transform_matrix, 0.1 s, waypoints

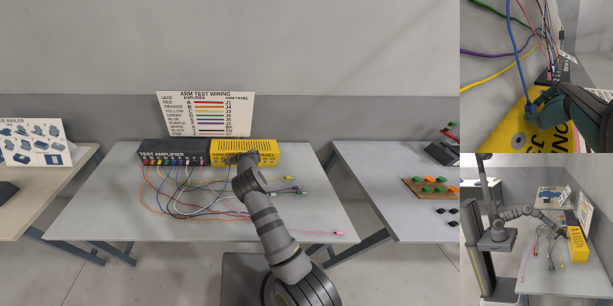R 661 176 57, 64 4 -77, -6 100 0, 2, tips 17 30 104, 16 50 105, 6 38 52. Base. Camera 20 161 759, 72 2 -70, 3 -100 0
matrix: -0.766 -0.060 0.640 0.661 -0.045 0.998 0.039 0.176 -0.641 0.001 -0.768 0.057; gripper: 0.002; thumb: 0.017 0.030 0.104; index: 0.016 0.050 0.105; middle: 0.006 0.038 0.052
base: 0.000 0.000 0.000

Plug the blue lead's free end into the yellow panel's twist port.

matrix: -0.765 -0.056 0.642 0.646 -0.042 0.998 0.036 0.173 -0.643 0.000 -0.766 0.072; thumb: 0.017 0.028 0.104; index: 0.014 0.050 0.105
